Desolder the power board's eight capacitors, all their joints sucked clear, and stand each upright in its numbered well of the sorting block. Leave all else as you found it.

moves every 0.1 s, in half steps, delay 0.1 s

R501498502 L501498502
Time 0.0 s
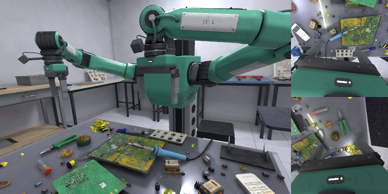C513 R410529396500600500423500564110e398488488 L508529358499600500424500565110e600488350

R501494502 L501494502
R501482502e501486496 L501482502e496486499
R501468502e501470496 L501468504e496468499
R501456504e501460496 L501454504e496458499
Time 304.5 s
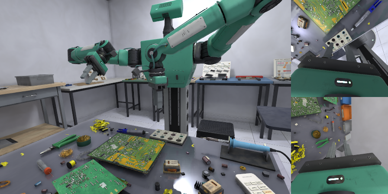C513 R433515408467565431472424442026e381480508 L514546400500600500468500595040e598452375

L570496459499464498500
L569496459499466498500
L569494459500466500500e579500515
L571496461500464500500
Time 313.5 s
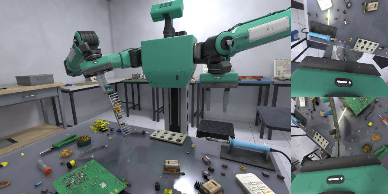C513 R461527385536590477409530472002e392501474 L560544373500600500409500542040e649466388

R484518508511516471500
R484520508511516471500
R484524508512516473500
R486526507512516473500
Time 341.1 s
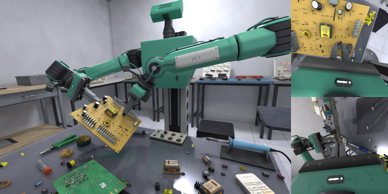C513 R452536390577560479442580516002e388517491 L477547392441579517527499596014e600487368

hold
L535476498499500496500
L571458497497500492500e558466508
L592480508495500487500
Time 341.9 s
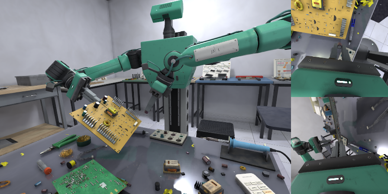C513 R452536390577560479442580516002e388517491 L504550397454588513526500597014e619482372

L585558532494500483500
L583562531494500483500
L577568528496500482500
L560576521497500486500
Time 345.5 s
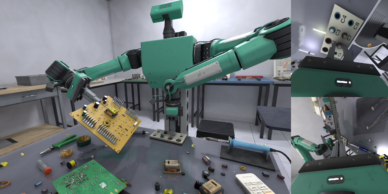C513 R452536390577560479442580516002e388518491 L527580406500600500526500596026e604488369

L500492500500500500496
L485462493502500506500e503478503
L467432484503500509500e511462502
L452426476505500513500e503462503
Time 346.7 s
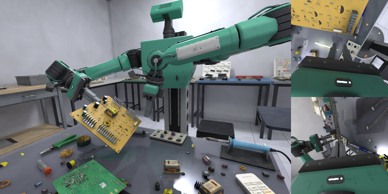C513 R452536390577560479442580516002e388517491 L495549389474596508526499597022e599478369

L427448462504500518500
L428450463506498517500
L426450462507498519500
L426450462505500520500
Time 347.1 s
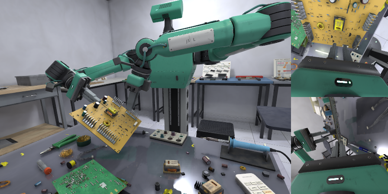C513 R452536390577560479442580516002e388517491 L479537380462592512526499597022e592479369

L426452464505500520500
L424454465505500520500e448508503
L423462467505500520500
L421484479505498520500
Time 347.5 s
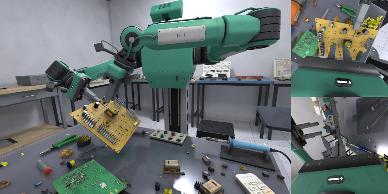C513 R452536390577560479442580516002e388517491 L462527371449585515527498596022e581481369

L429510491504498518500
L457512498502498512500
L489504499
L504498501
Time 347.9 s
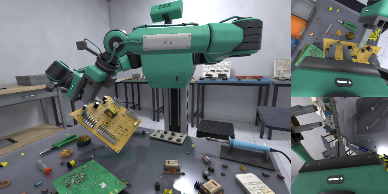C513 R452536389577560479442580516002e388517491 L449528369441579517526498597022e575486370

hold
hold
hold
hold
L505498502
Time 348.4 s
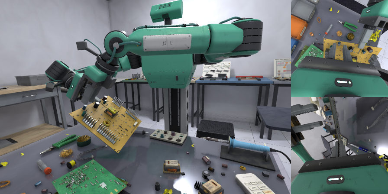C513 R452536390577560479442580516002e388517492 L449528369441579517526499597022e575486370

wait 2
L503498501
hold
L497506503
L489522504499500498500
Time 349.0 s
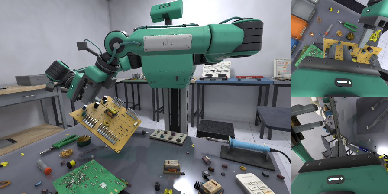C513 R452536390577560479442580516002e388517491 L449528369441579517525499597022e575487370

L487526505
L491514503
L497502503498500501500
L503498501
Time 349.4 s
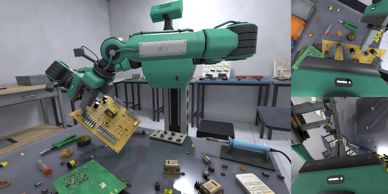C513 R452536390577560479442580516002e388517491 L446533369442579517526499597022e572489370

hold
L503498501500500500478
hold
hold
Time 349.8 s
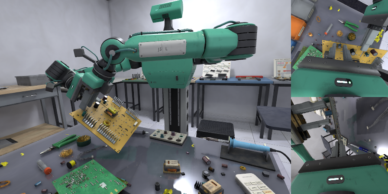C513 R452536390577560479442580516002e388517491 L446533369442580516526499597022e571489370

hold
hold
hold
hold
hold
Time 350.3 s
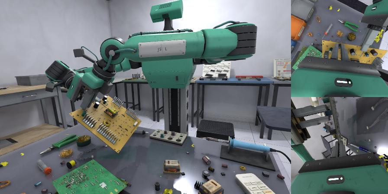C513 R452536390577560479442580516002e388517491 L446533369442580516526499597008e571489370

L504496501
L506494500
L508490499
hold
hold
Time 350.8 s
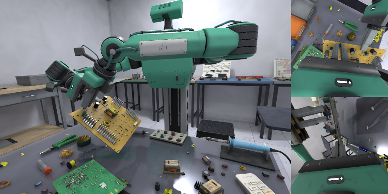C513 R452536390577560479442580516002e388517491 L447532369442579516526499597008e572488370

hold
L532466495499500498500e522474497
L562438496499500496500
L583452514497500492500
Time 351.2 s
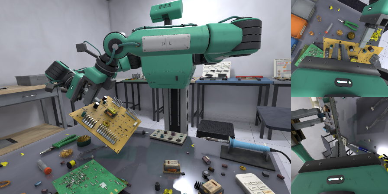C513 R452536389577560479442580516002e388518491 L453526368443580516525499597008e578483369

L591488536498500488500
L590516552497500486500
L583532558495502487500e552484499
L580540561495502487500
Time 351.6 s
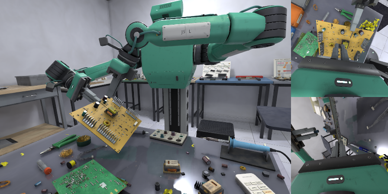C513 R452536390577560479442580516002e388517492 L472528378450586513525500597008e593478369

L578542562497500486500
L576546561497500486500
L575550559497500486500e530498502
L571554558497500486500
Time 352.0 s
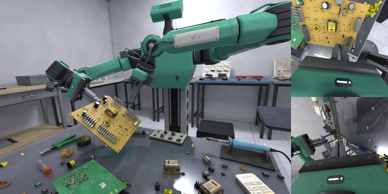C513 R452536390577560479442580516002e388517491 L488538391459590511525500597008e602477369

L568558557496502489500
L563568552496500489500
L554576545497500491500
L541586534499500492500e495532498
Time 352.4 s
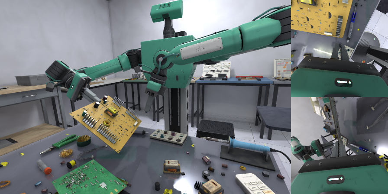C513 R452536390577560479442580516002e388517491 L501553402466594508525500597008e606481369

L531594523500500494500
L521598518499500496500
L513592513
L509556507499500498500
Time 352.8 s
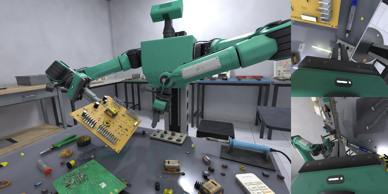C513 R452536389577560479442580516002e388517491 L506575406469595508525500597008e604492369

L505518502
hold
hold
hold
hold
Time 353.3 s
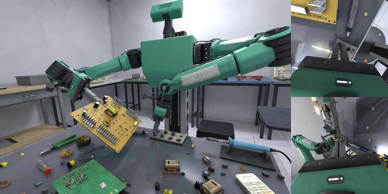C513 R452536390577560479442580516002e388517491 L506577406470595508525500597008e604494369

hold
L500496500
hold
L501498502
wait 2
L503504501
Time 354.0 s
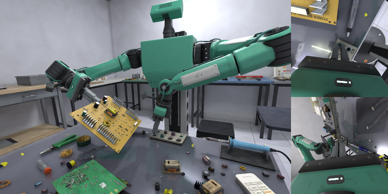C513 R452536390577560479442580516002e388517491 L506577406470595508525500597008e603494369

L503510501
L503512501
L503508501
L504504501
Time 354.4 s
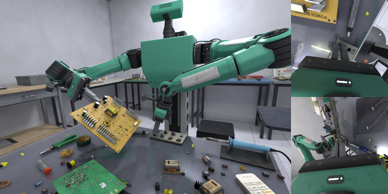C513 R452536390577560479442580516002e388517491 L506579406470595508525500597008e603495369

L506500500497500499500
L504500501495500487500
L501500502493500473500e435474495
L499504503491500467500
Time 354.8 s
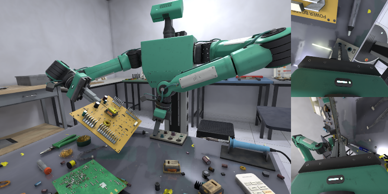C513 R452536390577560479442580516002e388517491 L507580406480598505525500597008e597493368

L497504503491500467500
L499502503495500479500
hold
hold
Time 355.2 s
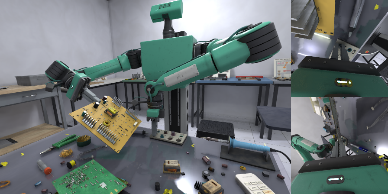C513 R452536390577560479442580516002e388517491 L506581406496600501525500597008e585490368

hold
L501500502499500496500
L501502502497500492512
L501500502497500492500
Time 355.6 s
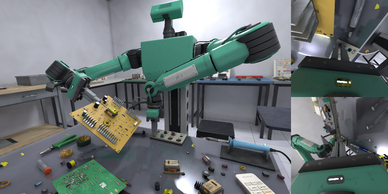C513 R452536390577560479442580516002e388517491 L506581406499600501525500597019e583490368

hold
hold
L502492499
L499456496501502502500
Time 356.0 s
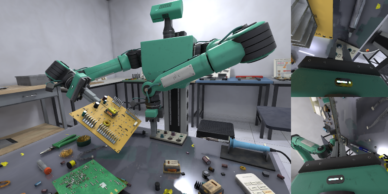C513 R452536390577560479442580516002e388517491 L506580406501600500525500597020e582490369

L496416495499502504500e519448500
L495398493499502504500e523438500
L493398492501502504500e522446503
L489400487502502506500e523452505
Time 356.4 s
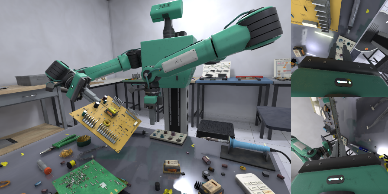C513 R452536390577560479442580516002e388517492 L504560404497600500526501596020e587477369

L483404481503502508500e523460505
L472408467502504512500e523466505
L462418458501506516500e520478504
L455430448502508518500e513494502
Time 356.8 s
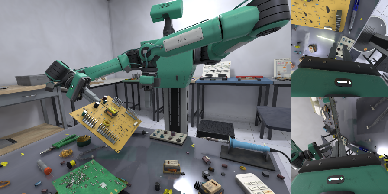C513 R452536390577560479442580516002e388517491 L498540398488599502530502596020e592469370

L447440438503508522500e508506499
L441450434504508524500e501514497
L437456433505510526500e492520496
L435464429503510527500e488526496
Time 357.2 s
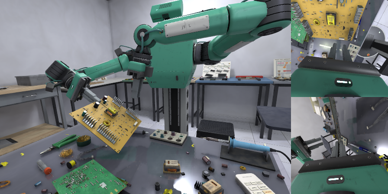C513 R452536390577560479442580516002e388517491 L485529383472596506536504593020e593471370

L435470429503508527500e482528496
L431472429503508527500
L428478432503510527500
L423490438503510528500
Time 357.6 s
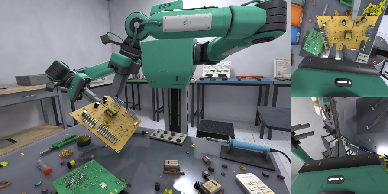C513 R452536390577560479442580516002e388517491 L469523367455588512541509591020e588478369

L421508449503508527500
L426538477501506521500e446550504
L436558503501504515500e447548506
L463540511501502508500e468534505
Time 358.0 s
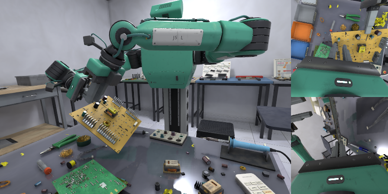C513 R452536389577560479442580516002e388517491 L453529360442580516545514588020e577489369

L489514506
L503500503
hold
L501502502
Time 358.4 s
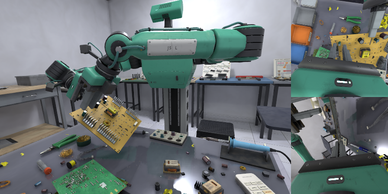C513 R452536390577560479442580516002e388517492 L452531361441579516544515588020e576490369

L493514505
L487526506501502502500
L491520505
L497510503
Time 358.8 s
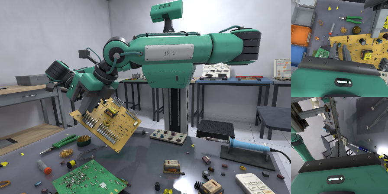C513 R452536390577560479442580516002e388517492 L449536361441579517545514588020e574493370

hold
hold
L503496501500500500480
hold
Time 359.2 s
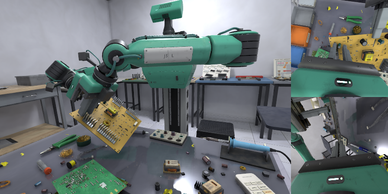C513 R452536390577560479442580516002e388517492 L449536361441579517545514588017e573494370

hold
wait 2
L505494502
L507490502
hold
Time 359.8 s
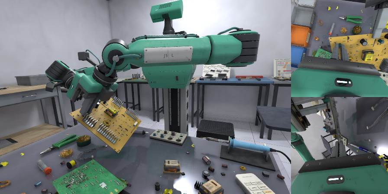C513 R452536390577560479442580516002e388517492 L449536361441579517545514588009e574493370

L504496501
hold
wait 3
L505498502
hold
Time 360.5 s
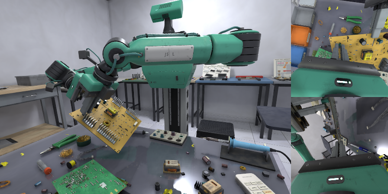C513 R452536390577560479442580516002e388517491 L450535361441579517545514588009e574493370

hold
hold
L536474500499500498500
Re502504495 L570456501500500494500e554470490
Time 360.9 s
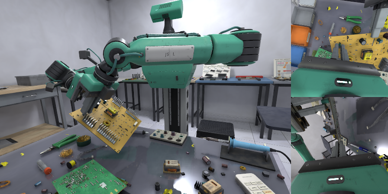C513 R452536389577560479442580516002e388517491 L452534361442579517545514588009e577492369

L589474514499500492500e571474490
Re501500497 L591506532499502490500e572488494
L592526540501502489500e571496497
L588534541501500489500
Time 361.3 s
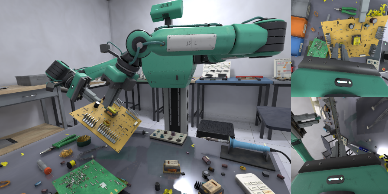C513 R452536390577560479442580516002e388518492 L472533367447583517546512588009e594488368

L587534544500500487500
L588536546500502487500
L587540544501502489500
L585542543499502490500e558506508
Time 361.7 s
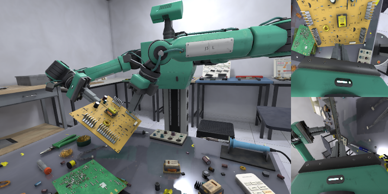C513 R452536390577560479442580516002e388518491 L490542376454587516547508588009e608489369

L583542545499502490500e556504510
L584542547499500490500e557504512
L585544545501500489500
L585542543501502489500
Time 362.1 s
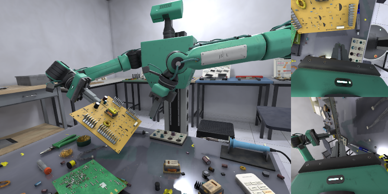C513 R452536390577560479442580516002e388517491 L508552386461591516548506588009e622490372

L583546543499502490500
L581548544499500490500
L578550543501500489500e544512518
L573556540501502489500
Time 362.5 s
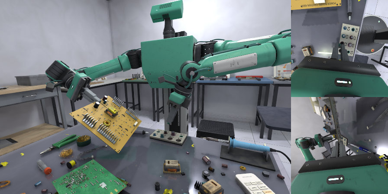C513 R452536390577560479442580516002e388517491 L526563395468593516549502587009e634493377

L562568533499502492500
L550572527499500492500
L529546516
L510514505
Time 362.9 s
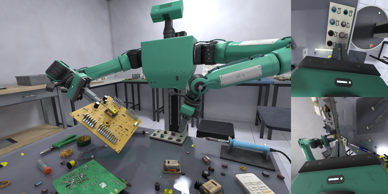C513 R452536389577560479442580516002e388517491 L536576401473595516549500587009e639498380

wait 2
L501498502
hold
L499498503
hold
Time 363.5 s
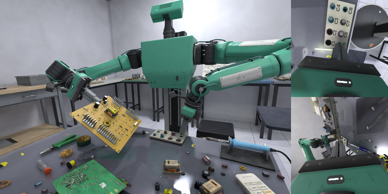C513 R452536389577560479442580516002e388517491 L536576401473595516549500587009e639498380

L498500501
hold
L501498502
hold
L501502502
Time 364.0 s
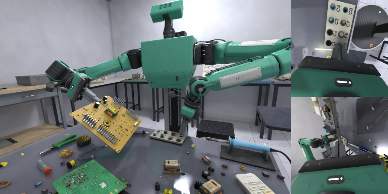C513 R452536389577560479442580516002e388517491 L536576401473595516549500587009e639498379

L501510502
L501512502
L501510502
L503506501
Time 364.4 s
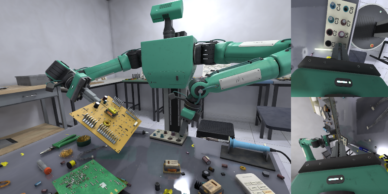C513 R452536389577560479442580516002e388517491 L536579401473595516549500587009e639500379

L506502500
L506502500496500495500
L501502502490500482500e459488478
L497502503484500472500
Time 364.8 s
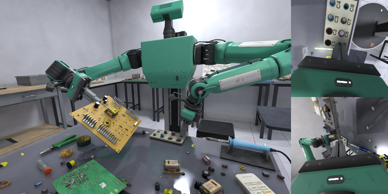C513 R452536390577560479442580516002e388517491 L536579401478597512549500587009e635499378

L497504503481502469500
L499502503483502476500
L499500503492500488500
L501498502
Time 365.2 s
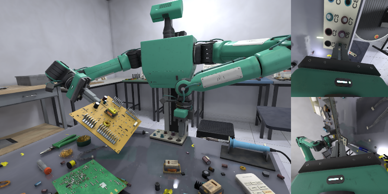C513 R452536389577560479442580516002e388517491 L536580401496600502550500587008e622497373

hold
hold
L501500502497500497500
L501502502495500493512
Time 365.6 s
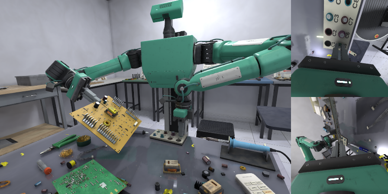C513 R452536390577560479442580516002e388517491 L536580401497600501550500587008e622497372

hold
L501500502499500498500
hold
L498492501500500500508
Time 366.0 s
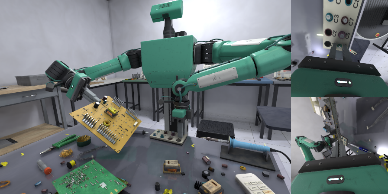C513 R452536389577560479442580516002e388517491 L536581401499600500550500587020e619497372

L482462496501500504500
L460428488501500510500
L442420484503500516500e490462495
L430428480506500517500
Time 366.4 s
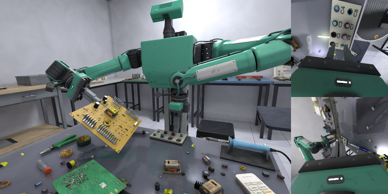C513 R452536390577560479442580516002e388517491 L528569398493600502549502587028e618492371

L423434478507500519500
L420440477507500519500
L418440476505500520500
L418442477505500520500
